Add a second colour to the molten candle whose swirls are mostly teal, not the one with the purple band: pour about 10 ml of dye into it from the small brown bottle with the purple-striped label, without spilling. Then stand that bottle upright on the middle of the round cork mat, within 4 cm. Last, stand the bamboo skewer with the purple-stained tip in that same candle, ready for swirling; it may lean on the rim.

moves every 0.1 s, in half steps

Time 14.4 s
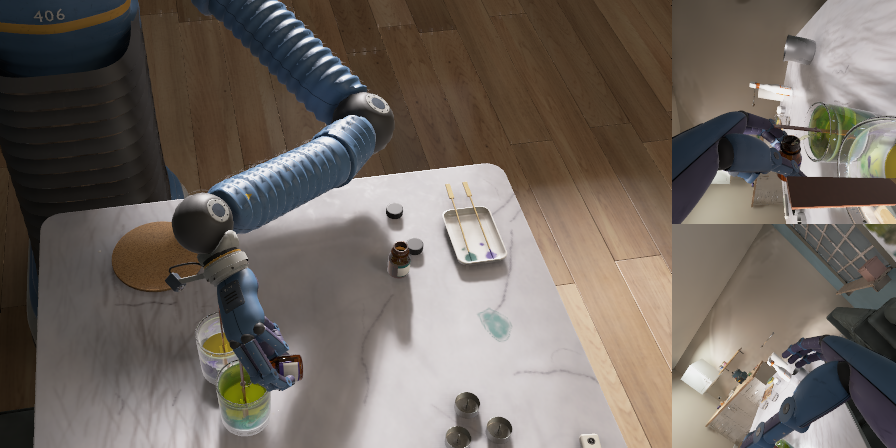C547 R376721464598491480480499402116t515473639i523611642m506611642r489611637e236793537 L487782442559579481496526596040t516483645i524429642m506428643r491464558e518781575

hold
L500496503500500497500
L500496503500500497500
hold
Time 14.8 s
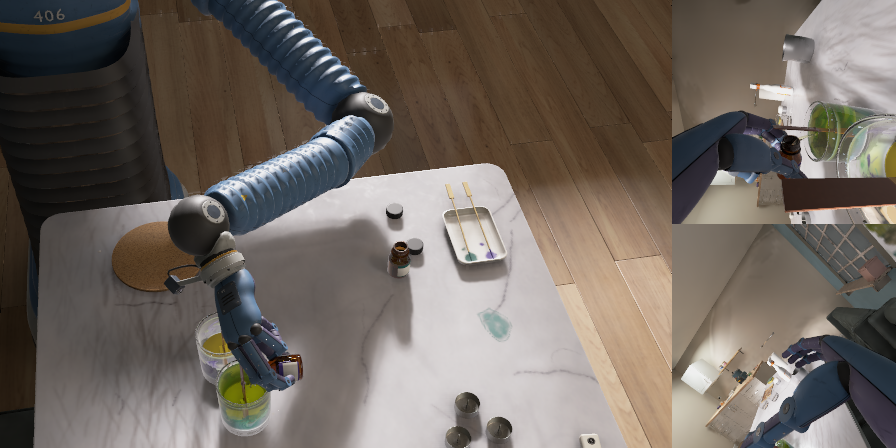C547 R376721464598491480480499402116t515473639i523611642m506611642r489611637e236793537 L487782442562576482497526597040t516483645i524429642m506428643r491464558e518781575

hold
L500496503500500503500
L500496503499500504500
L501494501497500511500e503500503
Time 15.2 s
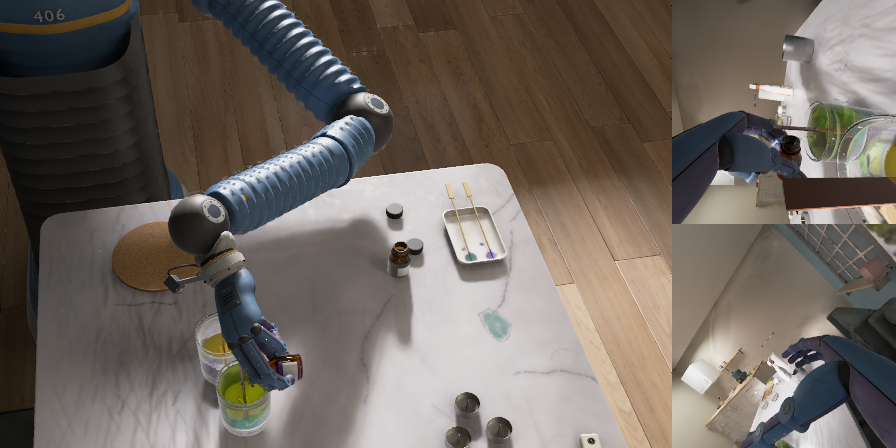C547 R376721463598491480480499402116t515473639i523611642m506611642r489611637e236793537 L487782442561577482496526597040t516483645i524429642m506428643r491464558e518781575

L503494503497500520500
L506494503496500527500
L506496503493500533500
L506494503493500535500
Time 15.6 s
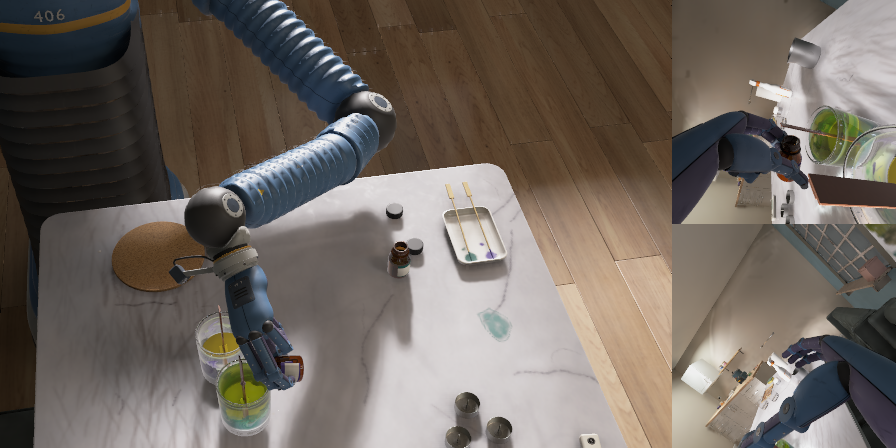C547 R376721464598491480480499402116t515473639i523611642m506611642r489611637e236794537 L487782442546586479491528596040t516483645i524429642m506428643r491464558e519782577

L506494503495500537500
L506492503493500538500
L504494504493500538500
L506490506495500537500
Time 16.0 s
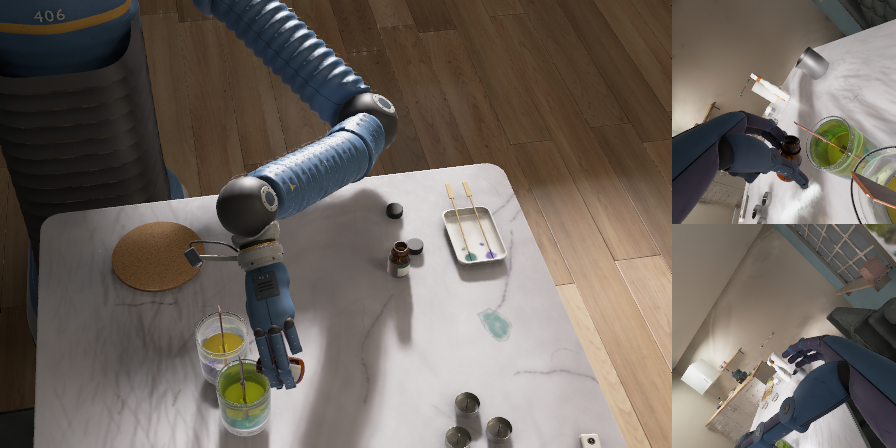C547 R377721464598491480480499402116t515473639i523611642m506611642r489611637e236794537 L487782442520595475484529594040t516483645i524429642m506428643r491464558e520786581

L506490508495500537500e507516518
L506486514495500537500e510516524
L506484523493500538500e509520528
L506482531492500537500e512524534
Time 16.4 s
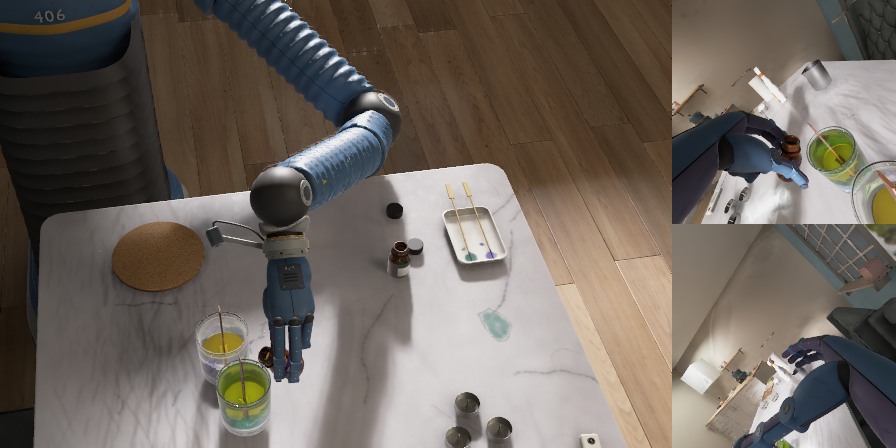C547 R377721463598491480480499402116t515473639i523611642m506611642r489611637e236793537 L486780445494596471476527593040t516483645i524429642m506428643r491464558e523789586

L503482540493500535500
L499486547495500537500
L498482554495500537500
L495484559495500537500
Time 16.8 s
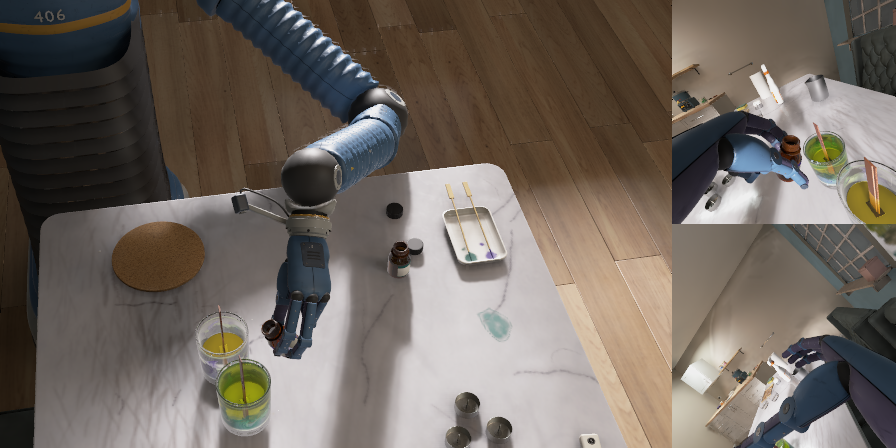C547 R377721463598491480480499402116t515473639i523611642m506611642r489611637e236794537 L485777454469589467469524592040t516483645i524429642m506428643r491464558e526795597

L495484562495500537500
L496484564493500538500t500490501m500506498
L496482564493500538500
L496482561496502535500
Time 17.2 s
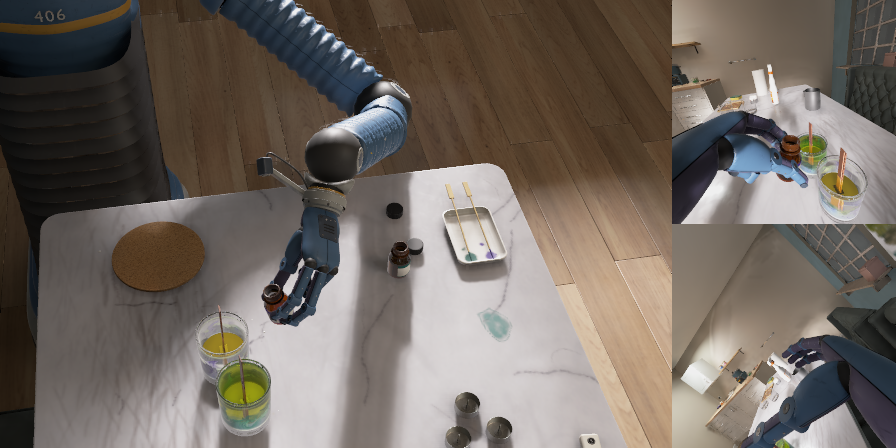C547 R377721464598491480480499402116t515473639i523611642m506611642r489611637e236794537 L483774467446576462463519591038t515481646i524429642m506428643r491464558e530802611

L495484557497502531500
L495486545497500525500
L496490533496500518500
L497492517
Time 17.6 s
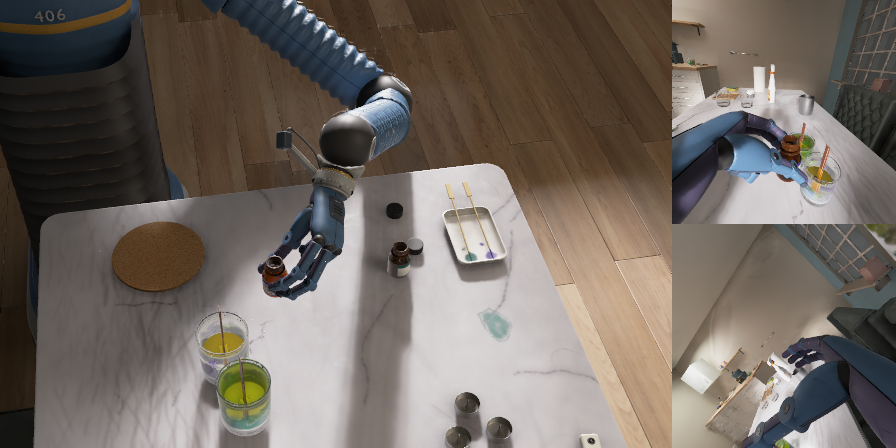C547 R377721464598491480480499402116t515473639i523611642m506611642r489611637e236794537 L482771476433563461460514591038t515481646i524429642m506428643r491464558e530807620

hold
L499494501
hold
hold
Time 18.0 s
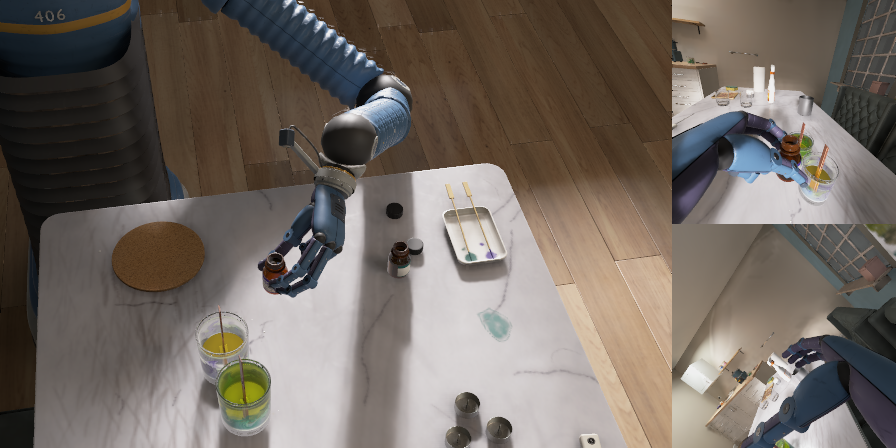C547 R377721464598491480480499402116t515473639i523611642m506611642r489611637e236794537 L482771477432562461460514591038t515481646i524429642m506428643r491464558e531807621

hold
hold
hold
L485502513500504500500
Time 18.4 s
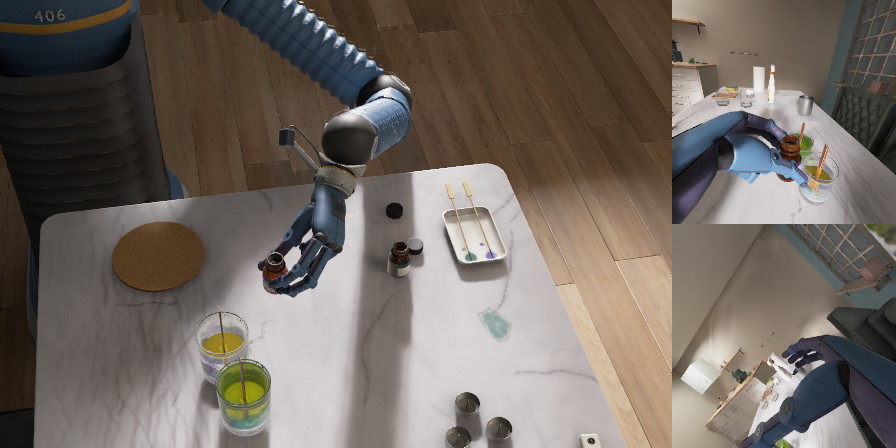C547 R377721464598491480480499402116t515473639i523611642m506611642r489611637e236794537 L482770477432562461460514591038t515481646i524429642m506428643r491464558e531807621

L468510524500510500500
L452518537500516500500
L440522547500518500500
L427526554499522499500
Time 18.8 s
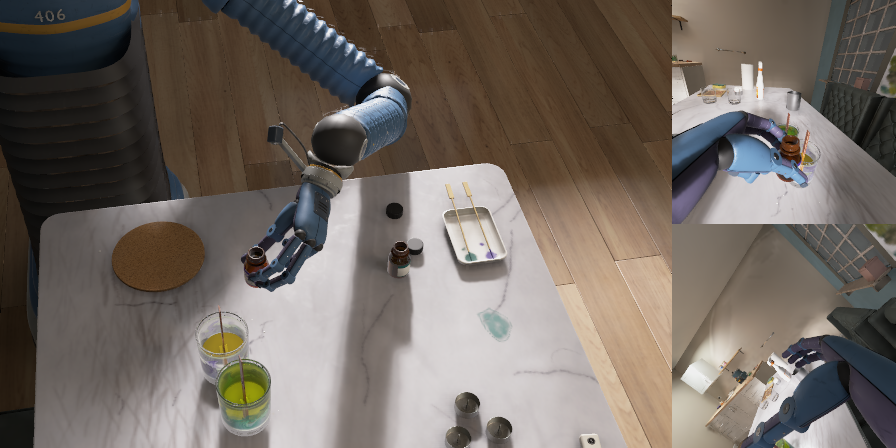C547 R377721464598491480480499402116t515473639i523611642m506611642r489611637e236794537 L473775484429562468469514594038t515481646i524429642m506428643r491464558e530809625

L420530559499526499500
L420532561500526500500
L420532561500526500500
L418532563499526499500
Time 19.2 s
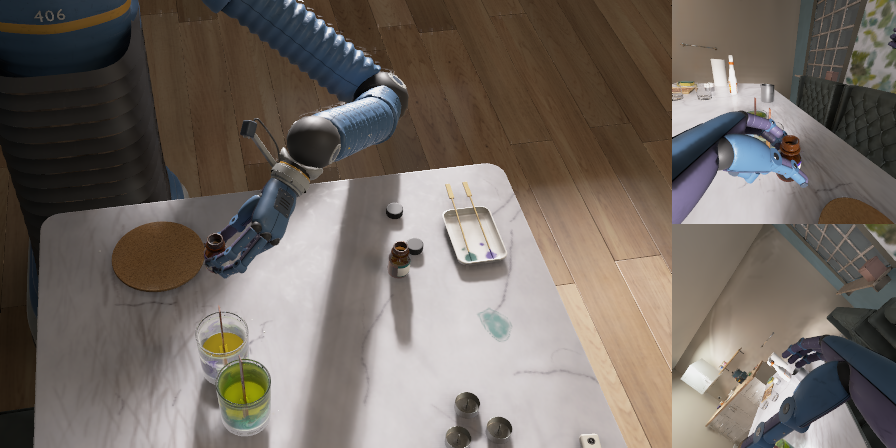C547 R377721464598491480480499402116t515473639i523611642m506611642r489611637e236794537 L456782497425563481487515598038t515481646i524429642m506428643r491464558e529813632

L418532563499526499500
L418532560501526499500
L420532559501526499500
L428534553500522500500
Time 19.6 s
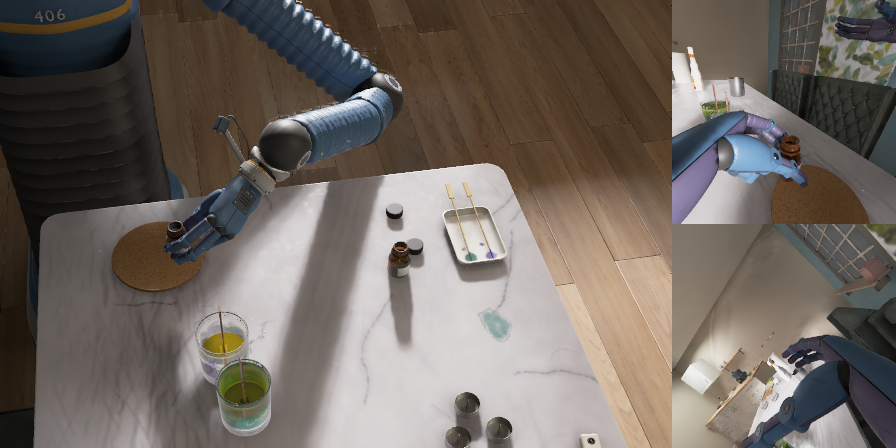C547 R377721464598491480480499402116t515473639i523611642m506611642r489611637e236794537 L441789509423564493503515599038t515481646i524429642m506428643r491464558e527817635

L441538546500518500500
L459538533500514500500
L475536520500510500500
L487530510
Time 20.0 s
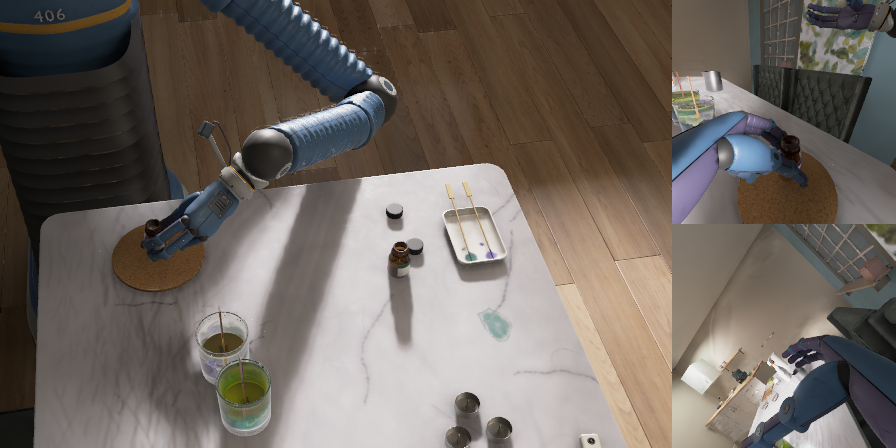C547 R377721464598491480480499402116t515473639i523611642m506611642r489611637e236794537 L429798518423564503516515598038t515481646i524429642m506428643r491464558e525821639

L496522504t500495500i500505499m500505499
L500512500t500498500i500502500m500502500
Lt500501500i500499500m500499500
hold
